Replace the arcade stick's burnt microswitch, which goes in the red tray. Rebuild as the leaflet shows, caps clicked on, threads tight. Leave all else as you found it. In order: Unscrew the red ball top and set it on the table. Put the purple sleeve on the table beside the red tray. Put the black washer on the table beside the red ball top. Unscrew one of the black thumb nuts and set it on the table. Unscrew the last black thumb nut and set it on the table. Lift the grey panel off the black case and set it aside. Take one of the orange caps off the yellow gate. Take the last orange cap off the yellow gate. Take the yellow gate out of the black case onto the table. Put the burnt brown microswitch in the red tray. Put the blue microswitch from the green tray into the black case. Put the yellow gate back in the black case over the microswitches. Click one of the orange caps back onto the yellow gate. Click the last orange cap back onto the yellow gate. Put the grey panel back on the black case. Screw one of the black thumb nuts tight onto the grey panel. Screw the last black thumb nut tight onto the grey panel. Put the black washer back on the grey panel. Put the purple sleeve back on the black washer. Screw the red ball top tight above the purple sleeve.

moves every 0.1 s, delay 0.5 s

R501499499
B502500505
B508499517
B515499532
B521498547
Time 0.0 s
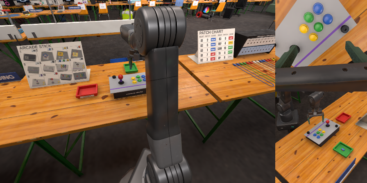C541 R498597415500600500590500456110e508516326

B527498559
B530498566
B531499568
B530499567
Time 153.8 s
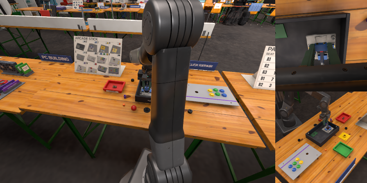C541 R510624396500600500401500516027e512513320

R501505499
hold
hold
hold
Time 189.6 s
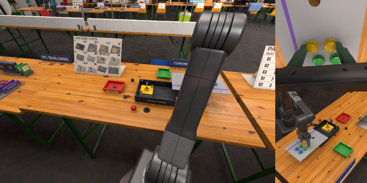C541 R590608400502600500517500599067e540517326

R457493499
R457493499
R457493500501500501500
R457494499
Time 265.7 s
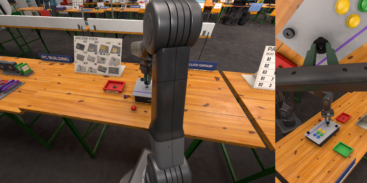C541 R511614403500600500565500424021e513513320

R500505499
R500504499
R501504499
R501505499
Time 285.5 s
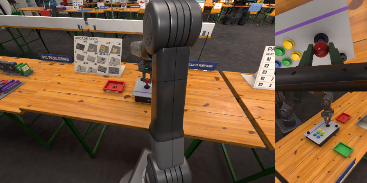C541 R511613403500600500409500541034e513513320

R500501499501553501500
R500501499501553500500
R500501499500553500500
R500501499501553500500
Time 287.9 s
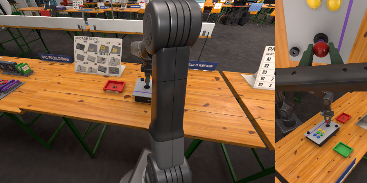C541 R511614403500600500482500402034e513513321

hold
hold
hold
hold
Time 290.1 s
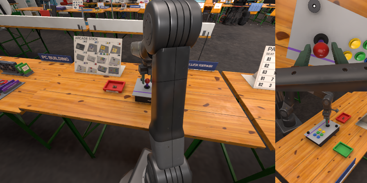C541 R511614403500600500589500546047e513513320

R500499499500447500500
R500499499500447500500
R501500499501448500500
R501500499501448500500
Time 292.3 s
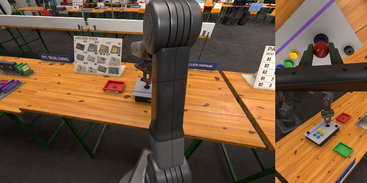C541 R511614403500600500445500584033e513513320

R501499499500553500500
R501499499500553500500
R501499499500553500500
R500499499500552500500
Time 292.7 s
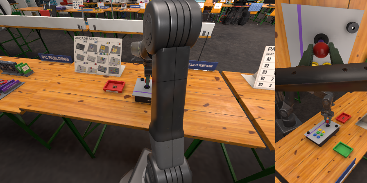C541 R511614403500600500522500598033e513513320

R500499499500552500500
R501499499500553500500
R501499499500553500500
R501499499500553500500
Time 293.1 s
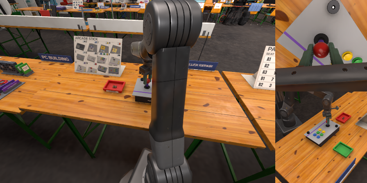C541 R511614403500600500585500552033e513513320

R501499499500553500500
R501499499500553500500
R500499499500552500500
R500499499500552500500
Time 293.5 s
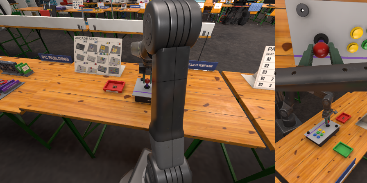C541 R511614403500600500597500475033e513513320

R500499499500553500500
R501499499500553500500
R501499499500549500514
R501499499500532500500
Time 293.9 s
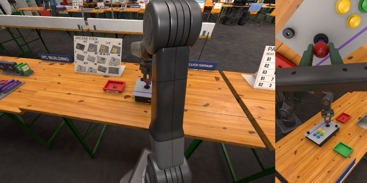C541 R511614403500600500549500413033e513513320

R501499499500514500500
hold
hold
R500500499
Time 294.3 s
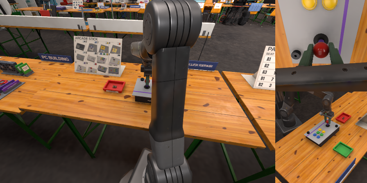C541 R511614403500600500473500404033e513513320

hold
hold
hold
R501499499500478500500
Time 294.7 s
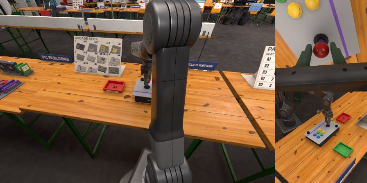C541 R511614403500600500453500412047e513513320

R501499499500456500500
R500499499500448500500
R500499499500447500500
R500499499500447500500
R501499499500448500500
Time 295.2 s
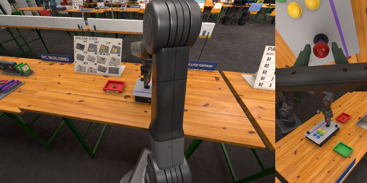C541 R511614403500600500465500406047e513513321

R501499499500448500500
R500500499500447500500
R500500499500447500500
R501499499500447500500
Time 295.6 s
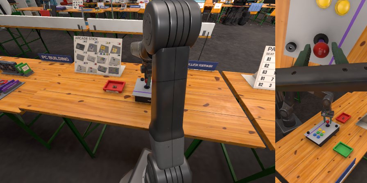C541 R511614403500600500543500410047e513513321

R501499499500447500500
R500499499500448500500
R500499499500448500500
R501499499500447500500
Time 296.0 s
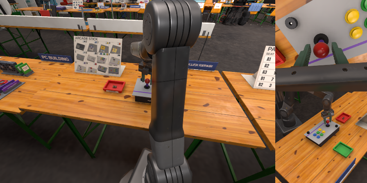C541 R511614403500600500595500468047e513513321

R501499499500447500500
R500500499500448500500
R500500499500448500500
R500499499500447500500
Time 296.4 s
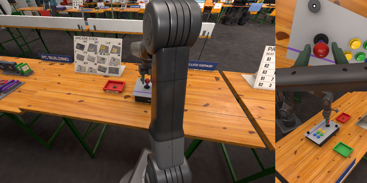C541 R511614403500600500589500546047e513513320

R501499499500447500500
R501499499500447500500
R501499499500447500500
R500499499501448500500
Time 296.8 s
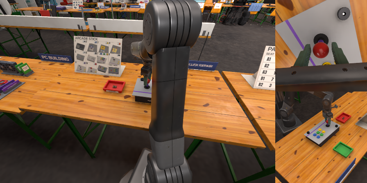C541 R511614403500600500529500596047e513513321

R500500499501448500500
R500499499500451500478
R501499499500468500500
R501499499500486500500
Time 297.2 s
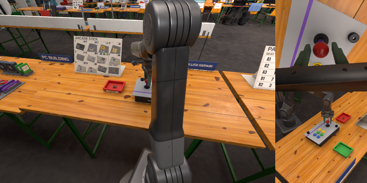C541 R511614403500600500451500587047e513513321

hold
hold
hold
hold
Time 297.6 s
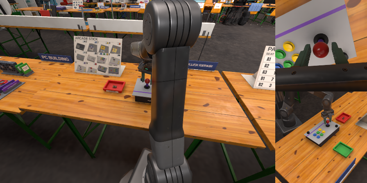C541 R511614403500600500408500538047e513513320

hold
R500500499500522500490
R500500499500544500500
R500500499500552500500
R500500499500553500500
R500500499500553500500
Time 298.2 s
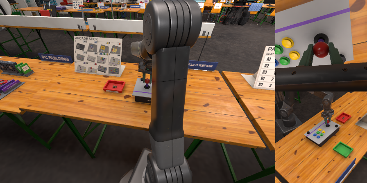C541 R511614403500600500406500535033e513513321

R500500499501553500500
R500500499501553500500
R500500499500552500500
R500500500500552500500
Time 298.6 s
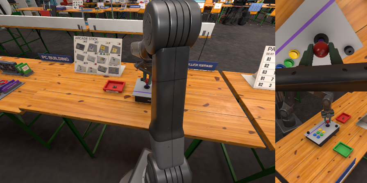C541 R511614403500600500445500583033e513513321

R500500500501553500500
R500500500501553500500
R500500500500553500500
R500500500500553500500
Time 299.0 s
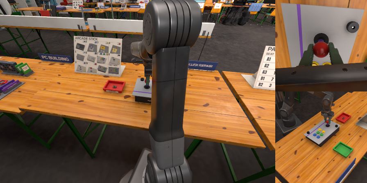C541 R511614403500600500522500598033e513513321

R500500500501553500500
R500500500501552500500
R500500500500552500500
R501500500500553500500
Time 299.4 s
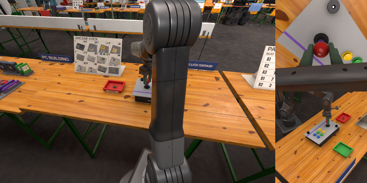C541 R511614403500600500585500552033e513513321

R501500500500553500500
R501500500500553500500
R501500500500553500500
R501500500500553500500
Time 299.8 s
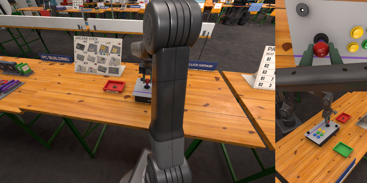C541 R511614403500600500597500475033e513513321

R501500500500553500500
R501500500500552500500
R501500499500549500514
R501500499500532500500
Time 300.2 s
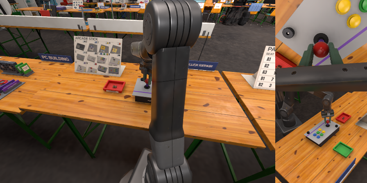C541 R511614403500600500549500413033e513513321

R501500499500514500500
hold
hold
hold
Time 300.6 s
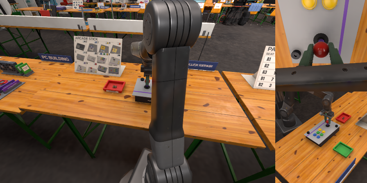C541 R511614403500600500473500404033e513513321

hold
hold
R501499499500478500500
R501499499500455500500
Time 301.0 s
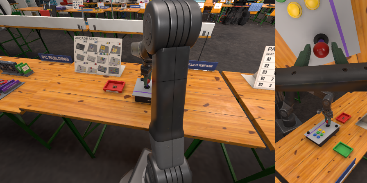C541 R511614403500600500453500412047e513513321

R500499499500448500500
R500499499500448500500
R500499499500447500500
R501500499500447500500
R501500499500447500500
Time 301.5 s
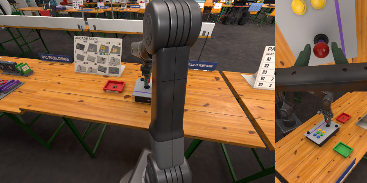C541 R511614403500600500485500401047e513513321

R501499499500448500500
R500499499500448500500
R500499499500447500500
R500499499500447500500
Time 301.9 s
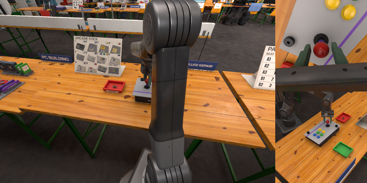C541 R511614403500600500560500420047e513513321

R501499499500447500500
R501500499500447500500
R500500499500448500500
R500499499500448500500
